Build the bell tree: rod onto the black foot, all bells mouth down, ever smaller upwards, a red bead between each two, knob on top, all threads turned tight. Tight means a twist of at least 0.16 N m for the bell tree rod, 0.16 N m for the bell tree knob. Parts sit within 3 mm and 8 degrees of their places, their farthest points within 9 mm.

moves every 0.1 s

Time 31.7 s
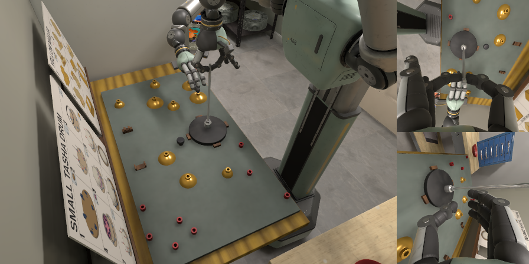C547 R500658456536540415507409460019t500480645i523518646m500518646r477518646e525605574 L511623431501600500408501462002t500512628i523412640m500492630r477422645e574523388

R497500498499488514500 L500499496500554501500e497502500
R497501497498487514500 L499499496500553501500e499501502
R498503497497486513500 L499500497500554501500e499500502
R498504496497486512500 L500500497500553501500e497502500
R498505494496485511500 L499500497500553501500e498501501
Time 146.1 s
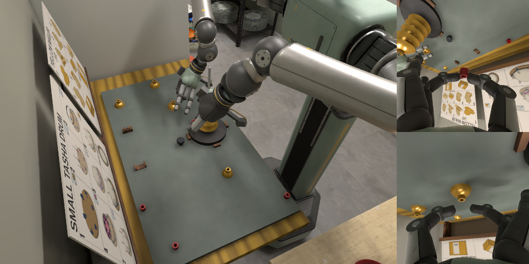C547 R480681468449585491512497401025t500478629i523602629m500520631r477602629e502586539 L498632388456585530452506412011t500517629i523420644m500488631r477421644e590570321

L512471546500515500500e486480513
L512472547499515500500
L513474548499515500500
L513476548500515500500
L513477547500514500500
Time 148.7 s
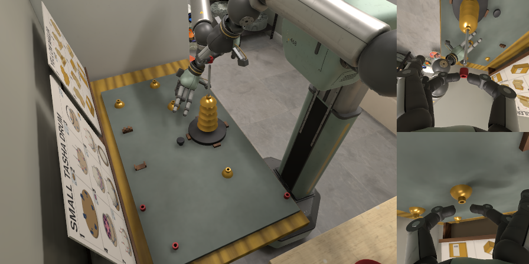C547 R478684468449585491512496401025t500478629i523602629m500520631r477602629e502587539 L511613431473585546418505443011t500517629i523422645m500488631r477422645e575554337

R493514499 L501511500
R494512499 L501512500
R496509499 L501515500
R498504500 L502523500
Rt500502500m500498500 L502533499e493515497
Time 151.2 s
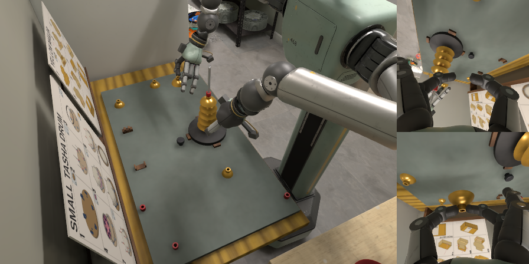C547 R483654465454585473545496411011t500483629i523580644m500512631r477588640e511575553 L514650394466585541430506429024t500522629i523399631m500480631r477398630e594578317

R516461496500481500500r500499500 L487518451500488500500i500498498
R517461496500481500500r500497502 L488517451500488500500i500497497
R517461496500480500500t500508495r500495503 L488517450500488500500
R515461495500481500500 L488516451500488500500
R515461495500481500500r500498501 L487517450500487500500
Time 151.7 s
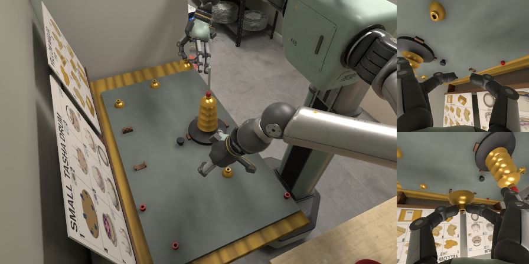C547 R492632462466585458574496433011t500483629i523578645m500512631r477584643e520571564 L506660367458585533448507415024t500522629i523400631m500480631r477398630e603585314

R515462494500480500500e511489507 L487518450500487500500
R515463492500480500500r500499500 L487518451500488500500
R515466489500481500500 L487516451500488500500e500504499
R516469485500481500500r500498501 L487517450500487500500e497504500
R515473482500481500500r500497501 L487516451500488500500e493505501
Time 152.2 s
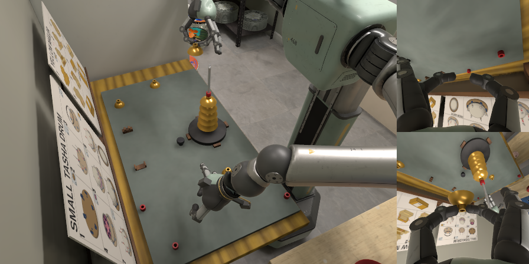C547 R499615456481584450592497461011t500483629i523578645m500512631r477583643e523565565 L498669343453585524467508406024t500522629i523400631m500480631r477398630e605589313

R514477478500480500500 L487517451500488500500e490507502
R514479474500480500500 L487517453500488500500e487507503
R514482471500481500500r500497501 L486521464500490500500
R514484469500482500500 L485521477500493500500
R513489470500483500500 L489518489
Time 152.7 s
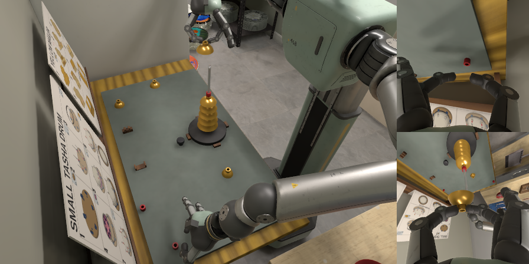C547 R507604439502585447600497500011t500483629i523578645m500512631r477578645e518557553 L489681320450585515485509402024t500522629i523400631m500480631r477398630e598593314

R511493473500485500500 L493512497499499501500
R508495480499489500500 L497505501
R506496488499493500500
Rt500506497m500491495
R501499501t500504498m500494497 L501499502
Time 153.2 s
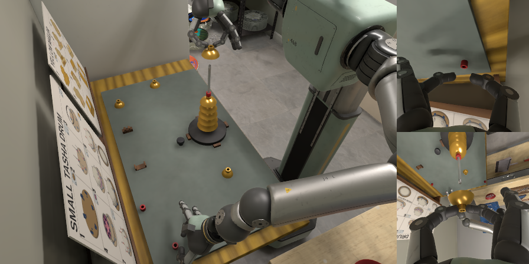C547 R510602431510585448599497515011t500483629i523578645m500512631r477578645e514554543 L487684320449585515486508401024t500522629i523400631m500480631r477398630e595595315

Ri500501500r500501500 L501499502
Ri500502499r500502499
hold
hold
R501499502e501497500
R501499503 L501498502
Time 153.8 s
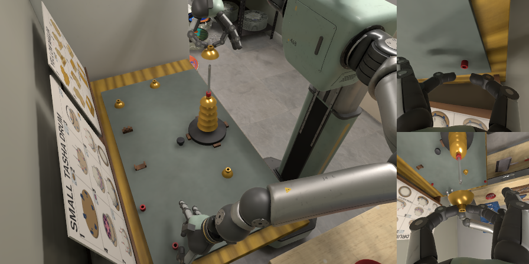C547 R509603431510584447599497514011t500483629i523579644m500512631r477579644e515554544 L487684320449585515486508401024t500522629i523400631m500480631r477398630e595594315

hold
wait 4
R501499502
hold
hold
hold
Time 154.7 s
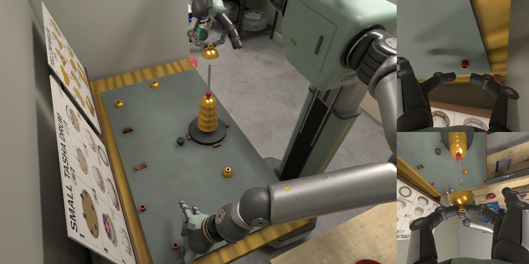C547 R509603431510584447599497514011t500483629i523580644m500512631r477579644e515554544 L488684320449585515486508401024t500522629i523400631m500480631r477398630e595594315

R501504501 L498503501
R501511501 L494509502
R500520502 L492513502
R500526502499500499500 L491513502
R501523502 L493511502
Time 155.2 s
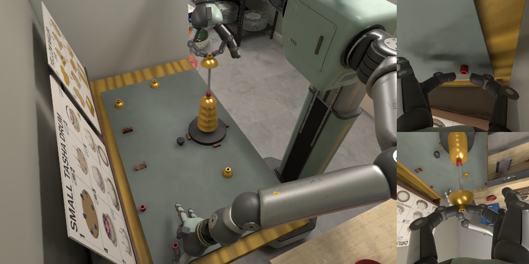C547 R509612431511584447599497514011t500483629i523580644m500512631r477579644e513558545 L484690320449585515485509401024t500522629i523400631m500480631r477398630e591597317

R502517502 L495508502
R502512502 L498504502
R502511501 Lt500498500i500498498m500502500
R501517501 Lt500495500m500505500
R501526501e495510499 Lm500505500
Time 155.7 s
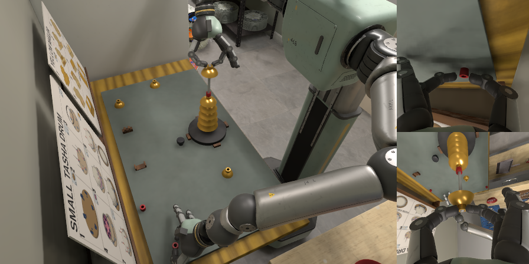C547 R510621432511584447599497514011t500483629i523580644m500512631r477579644e511563545 L483692321449585515486508401019t500519629i523401632m500483631r477398630e589598317

R500536501e494514499 Lt500496500i500497497m500506500
R500541501e492518498 Lt500497500m500506500
R501538502e492519498 Lt500497500
R502530501m500493496e494514498 Lt500500499i500497497m500503498
R502521501 Lt500497497i500499499m500507495r500504504
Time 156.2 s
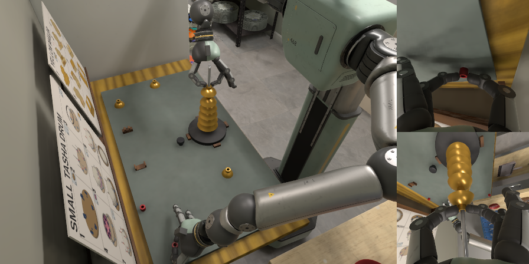C547 R510641432511584447599496514011t500483629i523580644m500512631r477579644e508571545 L483692321449585515486508401012t500517629i523401633m500487631r477398630e589598317

R501512501t500503498m500495497 L501498501t500494495i500503502m500511492r500506505
R501505501t500501499m500498499 L501492501t500495496i500504503m500508495r500506505
R501501501500499500500t500499500m500501500 L501486501t500493497i500504503m500510495r500506505
L501473501i500502502m500511495r500506505
R501498502t500499500m500502500 L502464505t500492496i500501501r500507505
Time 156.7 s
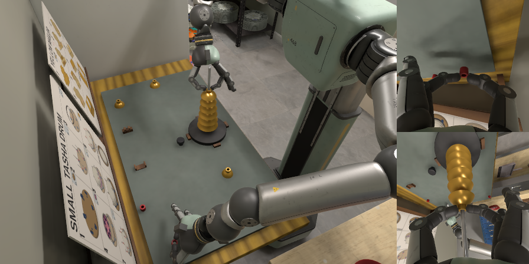C547 R510643432511584447599496515013t500483629i523580644m500513631r477579644e507572545 L483683321449585515486508401010t500516629i523409639m500488630r477407637e591596317

R500498507t500498500 L504461516500503500500i500501500m500512494e505482499
R499497515t500496500i500504498m500504500r500504498 L507463528500506500500e507481498
R496494528t500494500i500512493m500507499r500513493 L509466540500509500500i500501501r500503502
R494493538500501500500t500496500i500514492m500506499r500517490 L511470546499510500500r500504502
R490498543500505500500t500498500i500513492m500503499r500516490 L512471549499510500500
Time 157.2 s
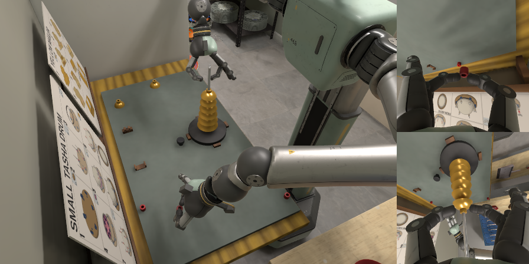C547 R508641442511584447599496514023t500478629i523589639m500519631r477590638e512574555 L487667337451585520474508404010t500516629i523413642m500488631r477413641e596587315

R485504541500509500500i500510493m500501500r500511492 L511470548500510500500
R481510536500514500500i500509494r500506495 L512471548500510500500r500504502
R478515531500517500500i500507495r500503497 L512472547500510500500e497485503
R478517529500518500500r500503497 L511471546500510500500i500499499r500504502
R477517530501519500500 L511470547500511500500
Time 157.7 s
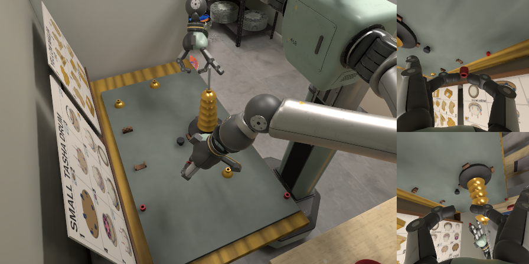C547 R496648463495584446599496485025t500478629i523602630m500520631r477599632e524582572 L494650365455584529455506411010t500516629i523413641m500488631r477419644e596580316

R477517530501520500500 L512471548500511500500r500503501
R477517531500520500500i500501499 L512470549500511500500
R478516530500519500500e515509513 L512471547500510500500r500503501
R477516529501519500500e512505511 L511471546500510500500
R476517529501520500500i500502498 L512471548500510500500
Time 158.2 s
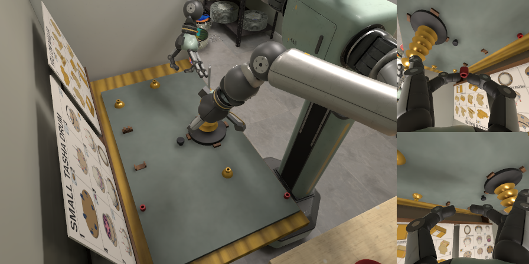C547 R483658480476584452586496450025t500478629i523601631m500520631r477600632e533588580 L500634391461585536439506421010t500516629i523416643m500488631r477422645e590572320

R476517529500520500500 L512471548500510500500e483479514
R477517530500520501500 L512471547500511500500e483478516
R477516530501520501500 L512471547500511500500e482479517
R477516529501520500500 L512470548500510500500
R477516528500519500500 L512471546500510500500
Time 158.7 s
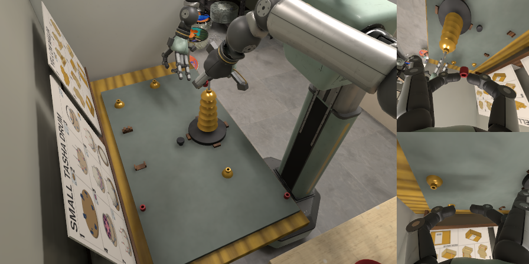C547 R469667497461585464562496422025t500478629i523601631m500520631r477600632e537592583 L507619416468585542425505434010t500516629i523416643m500488631r477422645e581561329

R477517528500519500500 L511474542500510500500
R477517527500518500500 L509477536500508500500
R478520520500515501500 L507483525500505500500
R481522512501511501500 L505489515500504501500
R486518503501506500500 L503495506501502501500
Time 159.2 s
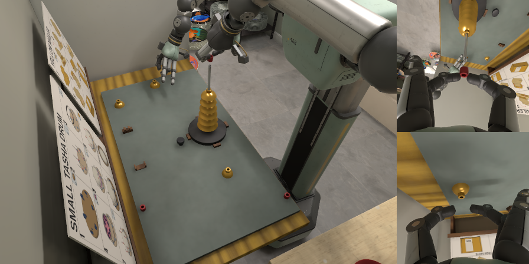C547 R458678508453585476540496408025t500478629i523601631m500520631r477600632e536594582 L510610431473585545418504443010t500516629i523416643m500488631r477422645e575554337

R492512498
R498506498
hold
hold
L502499500
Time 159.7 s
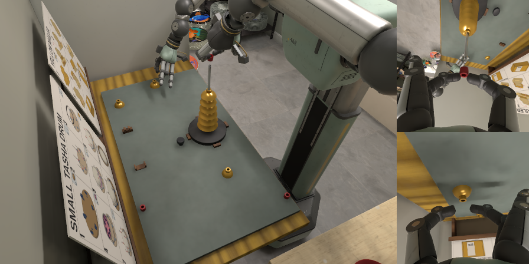C547 R456681508453585477538496408025t500478629i523601631m500520631r477600632e533595581 L511610431473585546418504443010t500516629i523416643m500488631r477422645e575554337

hold
hold
R501498498 L502500498
R501498497 L502500497
hold
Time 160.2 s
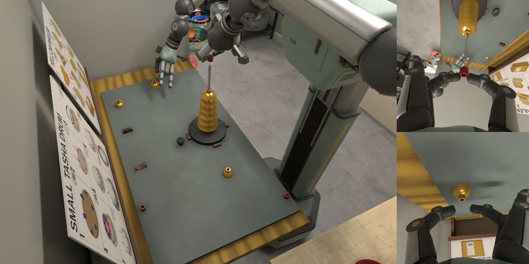C547 R456681507453585477538496408025t500478629i523601631m500520631r477600632e533594581 L511610431473585546418505443010t500516629i523416643m500488631r477422645e575554337

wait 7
L502499500
hold
hold
hold
R499504499 L502500499498500499500
R496509498 L502501500497500498500
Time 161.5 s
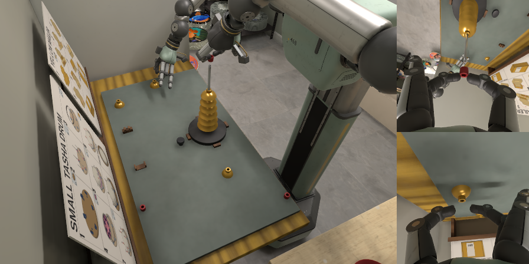C547 R455683507453585477538496408025t500478629i523601631m500520631r477600632e533595580 L511610431474586544418504443010t500516629i523416643m500488631r477422645e575554338

R494512497 L500503501495500496500
R494514496 L500504501493500495500e491487518
R494512496e489499490 L500505501494500497500
R496509497 L501506501497500498500
L502507499
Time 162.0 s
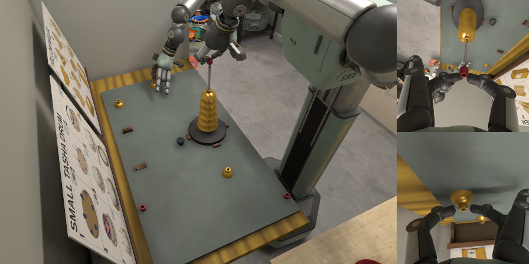C547 R451689506453585477538496408025t500478629i523601631m500520631r477600632e528595577 L510613432479591537418504443010t500516629i523416643m500488631r477422645e571549344

Rt500502500i500502498m500498500r500503497 L503509498
Rt500505500m500495500 L502514499
R501499500500501500500t500509500m500495500 L502521500
Rt500504500i500502498m500495500 L501531500
Rt500503500m500495500 L501537499
